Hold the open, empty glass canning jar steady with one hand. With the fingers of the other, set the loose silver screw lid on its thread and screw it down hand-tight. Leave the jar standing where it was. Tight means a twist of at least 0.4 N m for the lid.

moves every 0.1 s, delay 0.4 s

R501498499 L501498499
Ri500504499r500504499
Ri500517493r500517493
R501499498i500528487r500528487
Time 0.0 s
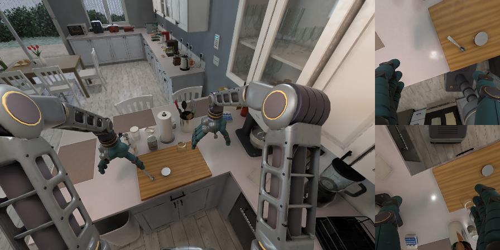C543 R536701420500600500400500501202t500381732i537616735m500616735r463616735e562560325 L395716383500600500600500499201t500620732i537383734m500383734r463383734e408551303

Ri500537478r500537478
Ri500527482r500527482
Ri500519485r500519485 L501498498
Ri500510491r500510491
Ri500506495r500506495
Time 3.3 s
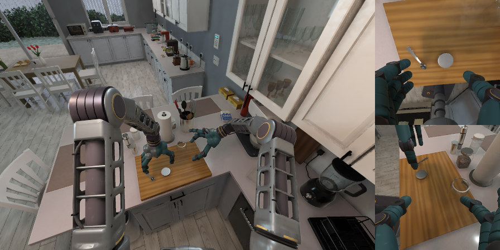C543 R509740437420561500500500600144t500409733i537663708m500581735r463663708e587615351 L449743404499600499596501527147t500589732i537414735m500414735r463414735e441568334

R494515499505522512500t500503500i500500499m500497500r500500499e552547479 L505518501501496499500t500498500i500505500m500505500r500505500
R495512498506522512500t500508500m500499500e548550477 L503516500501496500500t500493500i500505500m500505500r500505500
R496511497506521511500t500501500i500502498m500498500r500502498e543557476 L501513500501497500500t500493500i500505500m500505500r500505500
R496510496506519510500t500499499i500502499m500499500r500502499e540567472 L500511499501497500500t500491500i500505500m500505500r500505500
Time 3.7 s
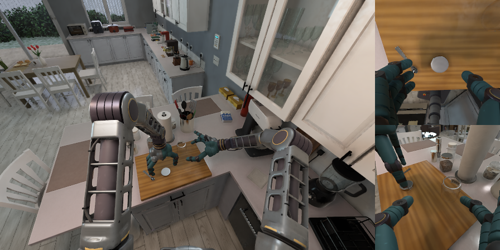C543 R504749440415544530534500594126t500416733i537661710m500571735r463661710e605625345 L454754406500600499595500532135t500584732i537420735m500420735r463420735e445575340

R495507496506518509500t500504500e535575469 L499508500501497500500t500498500i500505500m500505500r500505500
R496505496505515508500t500506500e524566473 L499506499t500499500i500504500m500504500r500504500
R497505496504510506500t500505500i500499501m500495500r500499501e512546483 L499505498500499500500t500499500i500503500m500503500r500503500
R498499498503506504500t500509500i500494505m500486499r500494505e503527492 L499500499501499499500t500497500
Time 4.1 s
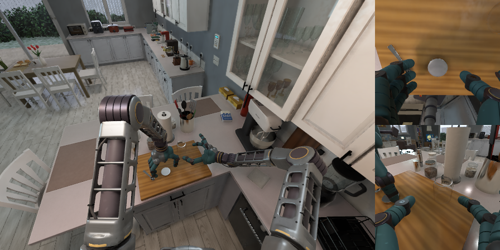C543 R503754441423529556559499581124t500419732i537664706m500571735r463664706e624648335 L455761407499600500593501537122t500576732i537426735m500426735r463426735e447581344

Rt500502500i500500499m500502500r500500499 Lt500501500i500501500m500501500r500501500
Ri500501498m500506500r500501498 Lt500498500i500502500m500502500r500502500
L499499499t500499500i500501500m500501500r500501500
R499498499 Lt500498500i500501500m500501500r500501500
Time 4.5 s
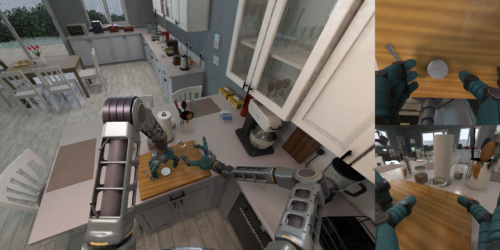C543 R503755441429521568569500572109t500426732i537661710m500563734r463661710e631665327 L455762407500600500592500539118t500576732i537429735m500429735r463429735e448581344

Ri500501500r500501500 Lt500494500i500503500m500503500r500503500
Lt500498500i500499500m500499500r500499500
L499497498i500499500m500499500r500499500
L498497498
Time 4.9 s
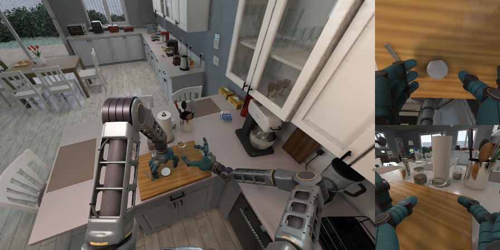C543 R503755441429520568569500572117t500426732i537664706m500572734r463664706e631666326 L455762407500600500592500539116t500575732i537430735m500430735r463430735e447581344

L498497498
hold
hold
Lt500499500i500501500m500501500r500501500
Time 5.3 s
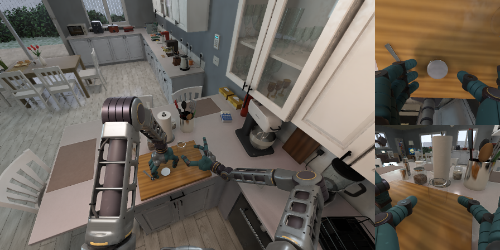C543 R503755441429520567569500572118t500426732i537664706m500572734r463664707e631666326 L455761407500600500592500539114t500572732i537430735m500430735r463430735e447581344

L500500499499500501500t500494500i500506500m500506500r500506500
L500502499t500488500i500512500m500512500r500512500
L500504499t500488500i500512500m500512500r500512500
L500504500500500501500t500499500i500501500m500501500r500501500
L500504500t500496500i500502500m500502500r500502500
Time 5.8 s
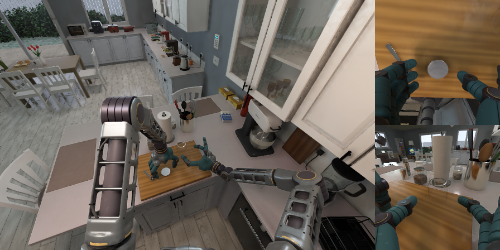C543 R503755441429520568569500572118t500426732i537664707m500572734r463664707e631666327 L455761407500600500592500539112t500571732i537431735m500431735r463431735e448581344

L500504499t500496500i500504500m500504500r500504500
L499504498t500496500i500503500m500503500r500503500
L499504499i500502500m500502500r500502500
L500504500t500498500i500501500m500501500r500501500
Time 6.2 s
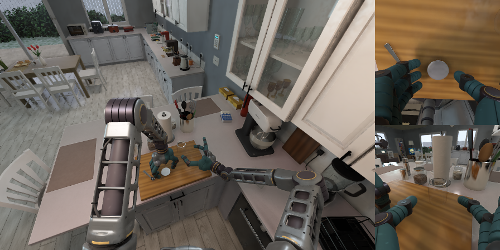C543 R503755441429520568569500572118t500426732i537664707m500572734r463664707e631666326 L455764407498600499592502539095t500563732i537439735m500439735r463439735e449583346

L500504499t500495500i500502500m500502500r500502500
L500504499t500498500i500501500m500501500r500501500
L499503499t500500499i500501500m500501500r500501500
L499502499t500501500
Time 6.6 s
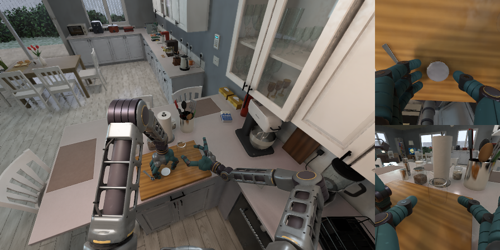C543 R503755441429520568569500572118t500426732i537664707m500572734r463664707e631666326 L455766407498600499592502539088t500559732i537443735m500443735r463443735e450585347

L499502498t500501500
L499502498
L499502499
L499501499
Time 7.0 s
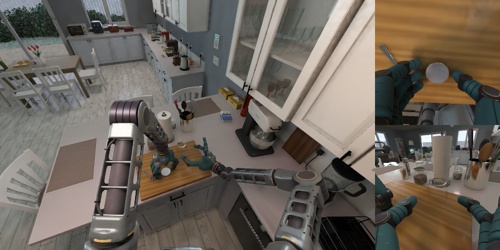C543 R503755441429520568569500572118t500426732i537664707m500572734r463664707e631666326 L455768407498600499592502539086t500558732i537443735m500443735r463443735e450586347

L499502499
L499498499
Lt500501500
hold
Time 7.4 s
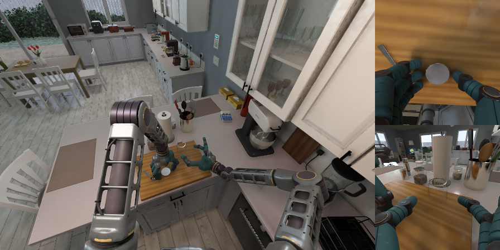C543 R503755441429520568569500572118t500426732i537664707m500572734r463664707e631666327 L455769407499600499592502539086t500558732i537444735m500444735r463444735e450587348

hold
hold
hold
Lt500495500i500505500m500505500r500505500
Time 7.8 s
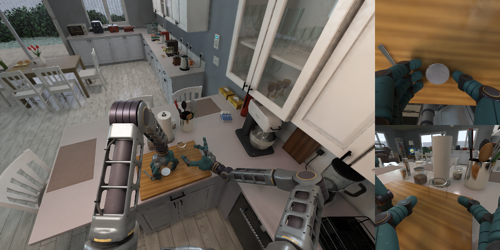C543 R503755441429520568569500572118t500426732i537664707m500572734r463664707e631666326 L455769407499600499592501539086t500558732i537444735m500444735r463444735e450587348

hold
Lt500495500i500505500m500505500r500505500
Lt500495500i500505500m500505500r500505500
Lt500495500i500505500m500505500r500505500
Lt500495500i500506500m500506500r500506500
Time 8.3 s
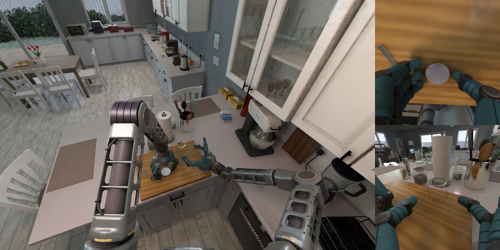C543 R503755441429520568569500572118t500426732i537664707m500572734r463664707e631666326 L455769407498600499592502539083t500557732i537446735m500446735r463446735e450587348

Lt500495500i500506500m500506500r500506500
Lt500495500i500506500m500506500r500506500
Lt500500499i500506500m500501500r500506500
Li500506500r500506500
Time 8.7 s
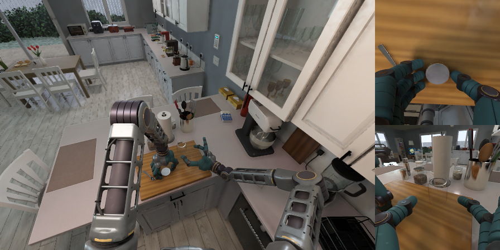C543 R503755441429520568569500572118t500426732i537664707m500572734r463664707e631666326 L455769407498600499592502539072t500552732i537451735m500451735r463451735e450587348

Lt500501500i500506500r500506500
Li500506500r500506500
Li500506500r500506500
Li500506500r500506500
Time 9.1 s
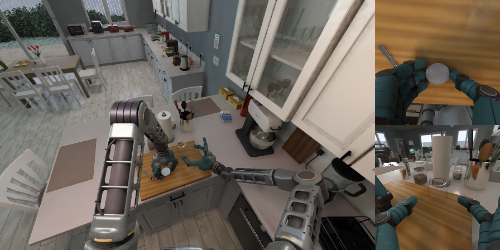C543 R503755441429520568569500572118t500426732i537664707m500572734r463664707e631666326 L455769407498600499592502539068t500550732i537459735m500454735r463460735e450587348

Li500506500r500506500
Li500506500r500506500
Li500506500r500506500
Li500506500r500506500
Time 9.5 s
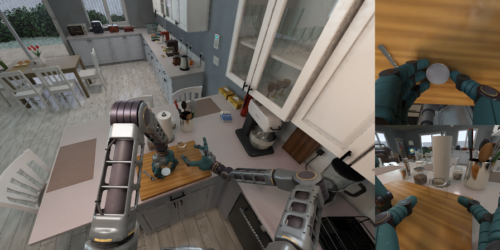C543 R503755441429520568569500572118t500426732i537664707m500572734r463664707e631666326 L455769407498600499592502539069t500551732i537466735m500454735r463466735e450587348

Li500500499r500506500
Lr500506500
Lt500498499i500503499m500502499r500501499
Lt500495499i500506499m500503499r500501499
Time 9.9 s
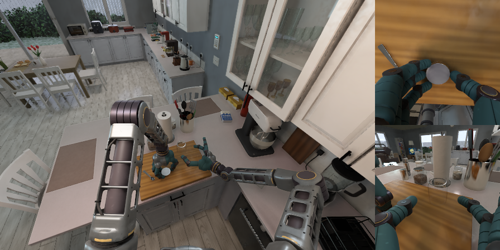C543 R503755441429520568569500572118t500426732i537664707m500572734r463664707e631666326 L455769407498600499592502539069t500551732i537472735m500454735r463473735e450587348

Lt500492498i500507499m500504499r500502498
Li500505499
Lt500493499
L499497499
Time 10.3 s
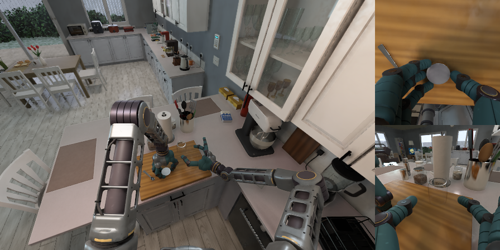C543 R503755441429520568569500572118t500426732i537664707m500572734r463664707e631666326 L455769407498600499592502539068t500551732i537472735m500455735r463476735e450587348

L499494499
L499489499
L500485498
L500481498
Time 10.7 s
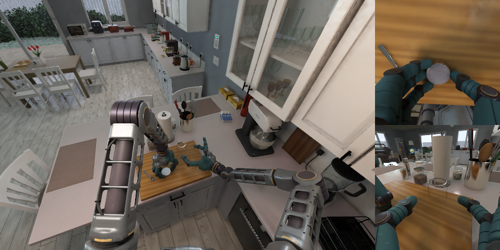C543 R503755441429520568569500572118t500426732i537664707m500572734r463664707e631666326 L455769407498600499592502539066t500550732i537473735m500456734r463476734e450587348

L499483499
L499490500
hold
hold
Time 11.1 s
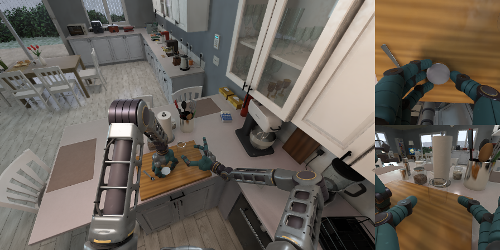C543 R503755441429520567569500572118t500426732i537664707m500572734r463664707e631666326 L455764407498600499592502539066t500550732i537473735m500456734r463476734e450583345

hold
hold
R497498500 L500494501501499499500
R495499503500500499500 L502490504501499498500
